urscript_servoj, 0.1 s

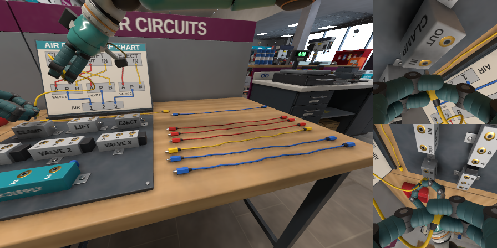R joints 94 38 -71 78 -85 43 59, 605 83 1036, 33 67 -67, -94 16 -30, 0, tips 0 -9 130, 12 0 128, -12 12 131. L joints 76 50 -62 53 -65 50 18, 702 214 931, 44 -56 -70, 89 36 28, 0, tips 0 9 130, 12 0 128, -12 -12 131. Torso joints 476. Base. Head -26 26. Camera 191 -40 1061, 81 -39 -43, -44 -90 0
servoj([1.6369, 0.6656, -1.2463, 1.3578, -1.4772, 0.7458, 1.0225]) # right
rq_move(255) # right
set_thumb([0.000, -0.009, 0.130]) # right
set_index([0.012, 0.000, 0.128]) # right
set_middle([-0.012, 0.012, 0.131]) # right
servoj([1.3276, 0.8788, -1.0797, 0.9185, -1.1416, 0.8645, 0.3220]) # left
rq_move(255) # left
set_thumb([0.000, 0.009, 0.130]) # left
set_index([0.012, 0.000, 0.128]) # left
set_middle([-0.012, -0.012, 0.131]) # left
set_torso([0.476])
set_base([0.000, 0.000, 0.0000])
set_head([-0.4504, 0.4495])

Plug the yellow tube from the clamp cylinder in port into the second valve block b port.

set_thumb([0.000, -0.003, 0.126]) # right
set_index([0.012, -0.001, 0.127]) # right
set_middle([-0.012, 0.001, 0.124]) # right
servoj([1.3288, 0.8695, -1.0836, 0.9189, -1.1510, 0.8477, 0.3241]) # left
set_thumb([0.000, 0.003, 0.126]) # left
set_index([0.012, 0.001, 0.127]) # left
set_middle([-0.012, 0.000, 0.123]) # left
set_base([0.000, 0.000, -0.0001])
set_head([-0.4486, 0.4493])
